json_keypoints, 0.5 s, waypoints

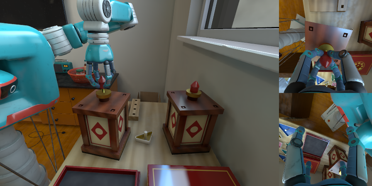R 245 -66 343, 0 0 -100, -9 100 0, 126, tips 0 -73 123, 72 0 123, 0 72 123, -72 0 123. L 331 237 261, 0 -1 -100, 29 96 -1, 19, tips 0 15 122, 16 0 122, 0 -17 122, -17 0 122. Base. Camera 646 -58 427, -45 78 -43, 86 51 2
{"right": {"points": [245.4, -66.0, 462.6, 251.6, -138.9, 342.6, 238.2, 6.6, 342.5], "thumb": [0.0, -72.6, 123.2], "index": [72.4, 0.0, 123.3], "middle": [0.0, 72.4, 123.3], "ring": [-72.4, 0.0, 123.3]}, "left": {"points": [330.5, 237.8, 381.0, 336.2, 255.4, 260.9, 325.0, 218.0, 261.2], "thumb": [0.0, 15.4, 122.4], "index": [15.7, 0.0, 122.1], "middle": [0.0, -17.1, 122.4], "ring": [-16.9, 0.0, 122.0]}, "base": [0.0, 0.0, 0.000]}

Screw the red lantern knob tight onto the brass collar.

{"right": {"points": [245.5, -66.0, 462.5, 251.7, -138.9, 342.6, 238.3, 6.6, 342.5]}, "left": {"points": [331.3, 237.1, 367.0, 334.6, 248.7, 246.9, 327.5, 225.3, 247.0], "thumb": [0.0, -5.7, 109.4], "index": [-13.9, 0.0, 101.4], "middle": [0.0, 13.9, 100.9], "ring": [12.4, 0.0, 102.2]}, "base": [-0.2, 0.0, 0.000]}
